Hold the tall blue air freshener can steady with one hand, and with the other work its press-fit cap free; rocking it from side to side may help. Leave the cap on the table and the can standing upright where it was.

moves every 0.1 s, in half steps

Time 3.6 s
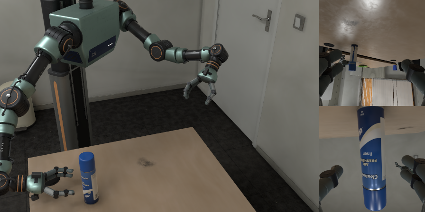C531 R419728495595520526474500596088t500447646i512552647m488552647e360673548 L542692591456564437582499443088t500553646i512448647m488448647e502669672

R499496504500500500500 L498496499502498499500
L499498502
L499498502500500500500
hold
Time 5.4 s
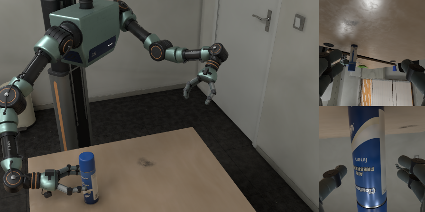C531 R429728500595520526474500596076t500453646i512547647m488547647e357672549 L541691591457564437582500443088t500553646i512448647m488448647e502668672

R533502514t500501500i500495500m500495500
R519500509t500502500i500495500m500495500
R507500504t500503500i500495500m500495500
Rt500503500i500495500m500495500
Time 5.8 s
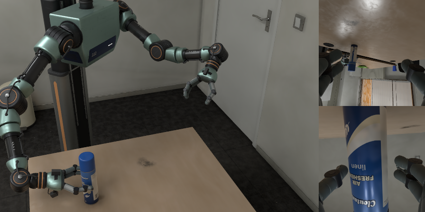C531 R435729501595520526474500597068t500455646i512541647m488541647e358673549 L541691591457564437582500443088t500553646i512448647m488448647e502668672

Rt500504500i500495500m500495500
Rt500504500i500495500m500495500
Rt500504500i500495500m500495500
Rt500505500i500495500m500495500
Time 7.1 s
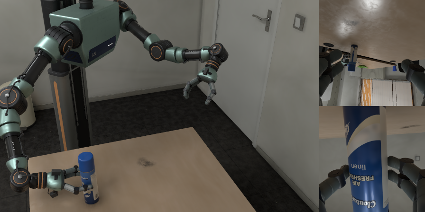C531 R435729501595520526474500597050t500461645i512529647m488528647e357673549 L542691591456564437582500443088t500553646i512448647m488448647e502668672

R520464521t500534489i500474491m500474491
R541462536i500473491
R561472554
R574486565
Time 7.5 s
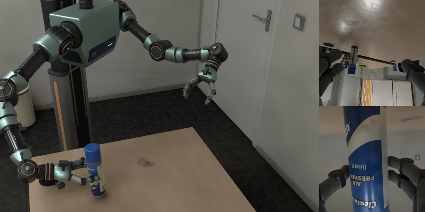C531 R443723507595520526474501597050t500462645i512529647m488528647e353663546 L541691591456564437582500443088t500553646i512448647m488448647e502668672

R579496567
R581496569500498500500
R581496567
R581498569
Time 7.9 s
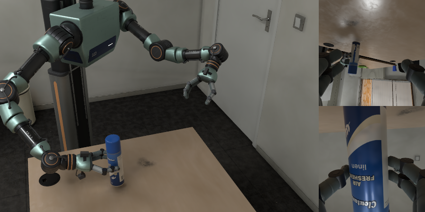C531 R460723521594520526473500596050t500462645i512529647m488528647e353668549 L542691591457565437582500443088t500553646i512448647m488448647e502668672

R581498569
R579498567
R581496569500498500500
R581498569
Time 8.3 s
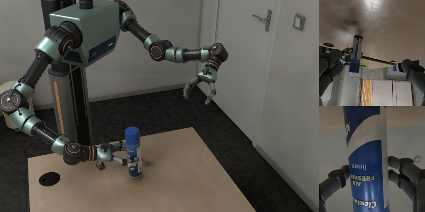C531 R477723535594519527473500596050t500462645i512529647m488528647e357682556 L541691591457565437582500443088t500553646i512448647m488448647e502668672

R581498569
R581498569
R578498566
R581498569500498500500
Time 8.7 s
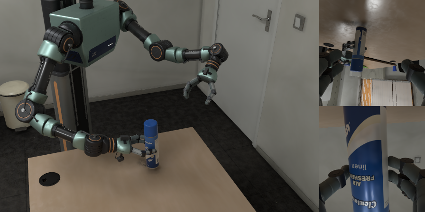C531 R494723549594519527472500596050t500462645i512529647m488528647e368697567 L542691591457565437582500443088t500553646i512448647m488448647e502668672

R579498567
R581498569499498502500
R579500569499498502500
R579500569
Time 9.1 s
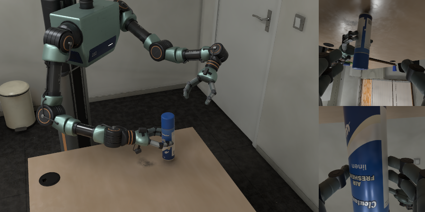C531 R511723562594520528471500596050t500462645i512529647m488528647e384708581 L542691591457565437582500443088t500553646i512448647m488448647e502668672

R576500566500498500500
R576498564
R565498557
R552498544
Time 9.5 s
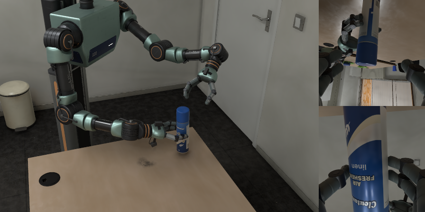C531 R525724574594519529470500596050t500462645i512529647m488528647e400712594 L542691591457564437582500443088t500553646i512448647m488448647e502668672

R533498530
R520496519
hold
R501496504
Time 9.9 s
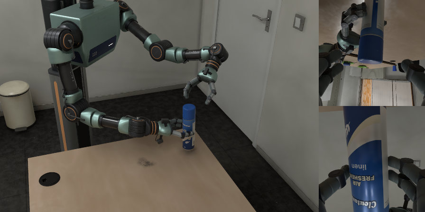C531 R532724580594520529471500596050t500462645i512529647m488528647e406712598 L542691591456564437582500443088t500553646i512448647m488448647e502668672

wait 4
R498498499
hold
hold
hold
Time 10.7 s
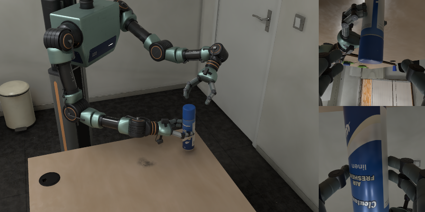C531 R532724579594520529470500596050t500462645i512529647m488528647e406712598 L542691591456564437582500443088t500553646i512448647m488448647e502668672

L493504496t500492500i500504500m500504500
L484512486
L474524472
L469532463t500498500i500504500m500504500
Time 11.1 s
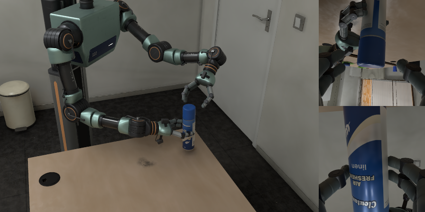C531 R532724579594520529471500596050t500462645i512529647m488528647e406712598 L539694588456564437582500443078t500546646i512451647m488451647e500669670

L469532463i500504500m500504500
L474526472i500504500m500504500
L482518480t500499500i500504500m500504500
L489512489t500498500i500504500m500504500
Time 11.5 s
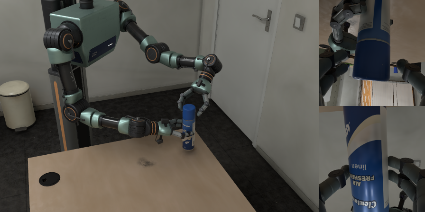C531 R532724579594520529470500596050t500462645i512529647m488528647e406712598 L534701580456564437582500443073t500546646i512456647m488456647e497670667

Lt500497500i500505500m500505500
L496500501t500497500i500505500m500505500
Lt500496500i500505500m500505500
Lt500496500i500505500m500505500
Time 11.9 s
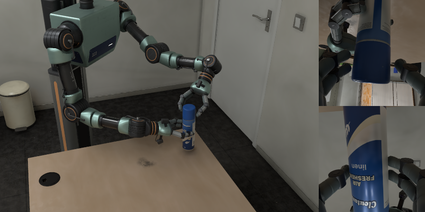C531 R532724579594520529470500596050t500462645i512529647m488528647e406712598 L534701580456564437582500443065t500543646i512461647m488461647e497670666

Lt500495500i500505500m500505500
Lt500495500i500505500m500505500
Lt500495500i500505500m500505500
Lt500495500i500505500m500505500
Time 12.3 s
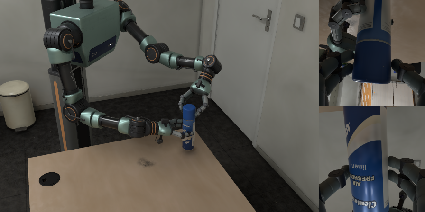C531 R532724579594520529470500596050t500462645i512529647m488528647e406712598 L534701580456564437582500443055t500538646i512466647m488466647e497670666

Lt500495500i500506500m500502500
Lt500494499i500505499m500505499
Lt500481495i500514496m500515496
Lt500470490i500523493m500524493
Lt500467488i500525492m500526492
L499494502504500505500t500467488i500526492m500527492
L500492500507500509500
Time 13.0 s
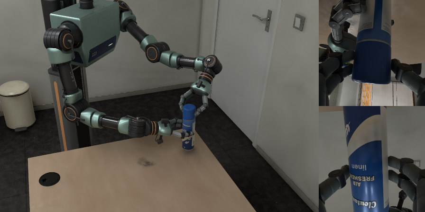C531 R532724579594520529470500596050t500462645i512529647m488528647e406712598 L534701580455565438582503443049t500534645i512469646m488468646e497668666

L499490502503500503500
L495488504497500497500
L493492506493500489500
L493490506490500488500
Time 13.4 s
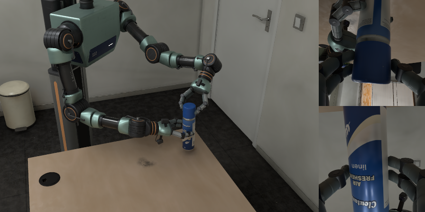C531 R532724579594520529470500596050t500462645i512529647m488528647e406712598 L534700580457565437582500443049t500534645i512469646m488468646e497669666

L495490505
L499488502501500502500
L500488500506500507500
L501488502507500509500
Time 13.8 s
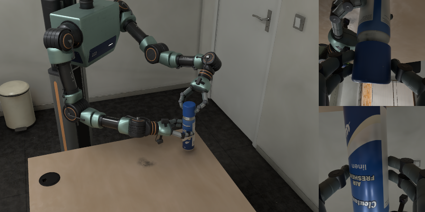C531 R532724579594520529470500596050t500462645i512529647m488528647e406712598 L533698580457565437582500443049t500534645i512469646m488468646e496670666

L501488502
L499488502498500499500
hold
hold
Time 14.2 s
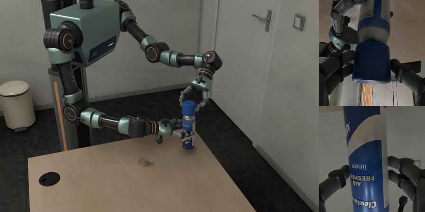C531 R532724579594520529470500596050t500462645i512529647m488528647e406712598 L534696580456564437582500443048t500534645i512470646m488468646e497669666

hold
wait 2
L497486503
L497474503
L497468503
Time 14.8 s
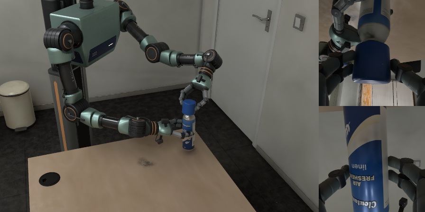C531 R532724579594520529470500596050t500462645i512529647m488528647e406712598 L534694580457564437582500443048t500534645i512470646m488468646e497668666

R496498501 L499466502
R490498494 L500474506
R480496487 L501482510
R461496471 L501494520500498500500
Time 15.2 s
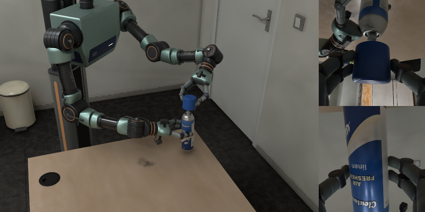C531 R530724578594520529470500596050t500462645i512529647m488528647e404712597 L534689581457564437582500443048t500534645i512470646m488468646e497667666

R443498458 L499502527499498498500
R426496444 L497516534
R418496437 L496526537498500499500
R415496434 L496542538
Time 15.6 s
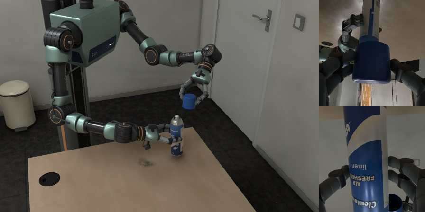C531 R516724567594520529470500596050t500462645i512529647m488528647e390710585 L534692587458564436583499444048t500534645i512470646m488468646e495674669

R418496436500502500500 L494554537499500498500
R415496434 L492568539
R416496436 L492574538499498498500
R416496436499502498500 L493580535
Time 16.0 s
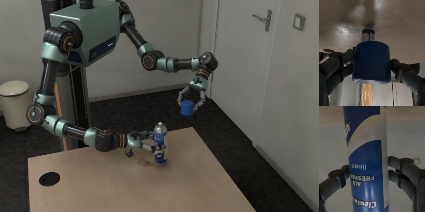C531 R499723553594520528471500596050t500462645i512529647m488528647e373701571 L533706594459565436583497445048t500534645i512470646m488468646e491684674

R418496436 L492582531
R415496434 L493586529
R418496436 L494584524
R416496436500502500500 L494586522500498500500
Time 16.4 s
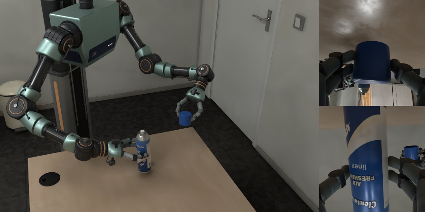C531 R482723539594520528472500596050t500462645i512529647m488528647e360686559 L532724599459565435583497445048t500534645i512470646m488468646e488691679

R416496438 L493582519
R416494438499502498500 L496574516
R418494437 L497562511
R416494436 L498550509
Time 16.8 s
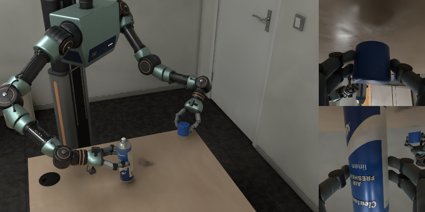C531 R464723525594520526473501596050t500462645i512529647m488528647e353671550 L531740602460564435584497445048t500534645i512470646m488468646e487693682

R416494436 L497540505
R416494436500502500500 L499528504
R416496438 L499518502
R424498444t500533490i500473490m500473490 L499510502
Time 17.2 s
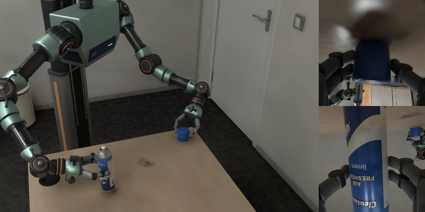C531 R447723511594520526474500596050t500462645i512529647m488528647e352663547 L531747603460565435584497445048t500534645i512470646m488468646e488692682

R432502450 L499506502
R448512462
R463518473
R482522486
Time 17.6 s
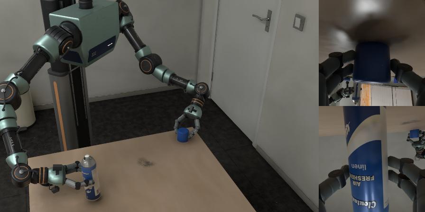C531 R435725502595520526474500596050t500462645i512529646m488528646e355669548 L530747602460565435584497445048t500534645i512470646m488468646e489692682

R491522496
R499516502
R501508504
R501502504
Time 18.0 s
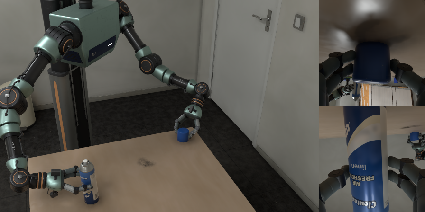C531 R435729501595520526474500596050t500462645i512529646m488528646e358674549 L531747602460565435584497446048t500534645i512470646m488468646e489692682

hold
hold
Rt500517497i500486496m500486496 L499506504t500483496i500513497m500514497
R499502502t500501500i500499500m500499500 Lt500499500i500501500m500501500
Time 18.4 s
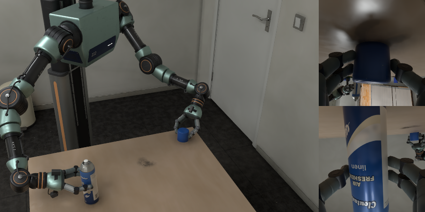C531 R435729501595520526474501596050t500462645i512529646m488528646e358674549 L530747602460564435584497446048t500534645i512470646m488468647e489692682

Rt500499500i500501500m500501500 Lt500502500i500499500m500499500
R498500501t500498500i500503500m500503500 L502502506t500502500i500497500m500497500
R494496500t500497500i500504500m500504500 L502496506t500503500i500496500m500496500
R487494499t500493500i500512500m500512500 L503488510t500507500i500490500m500492500
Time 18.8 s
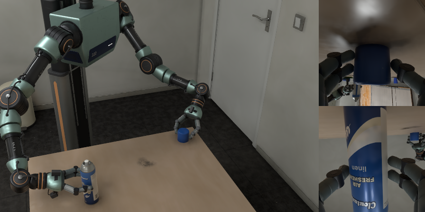C531 R434730501595520526474500596056t500458645i512532646m488531647e358674549 L531748603460565435584497446054t500537645i512467646m488465647e489692683

R479490498t500484500i500519500m500520500 L506478515t500516500i500483500m500485500
R468488496t500481500i500524500m500525500 L510468522t500521500i500477500m500479499
R459484493t500487500 L514456527t500516500m500483499
R449482489t500495500 L517444531m500489500
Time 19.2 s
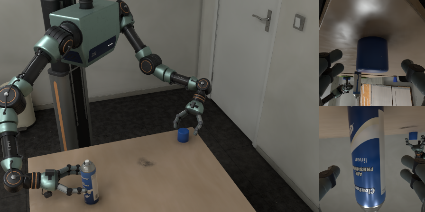C531 R428728499595520526474500597096t500441645i512554647m488555647e357671548 L533742607460565435584497446093t500556645i512446647m488446647e488693685

R440478487 L517432531i500496500
R436476487m500501500 L515426531
R441476489 L511430526498500501500
R450478491 L510440520
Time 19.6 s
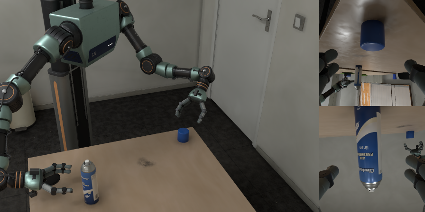C531 R416724496595520525474500597100t500441645i512558647m488558647e355668547 L536728612460565435584497446100t500559645i512442646m488441647e489694688

R465484495 L508456514
R479490498 L505472509
L502486506
hold
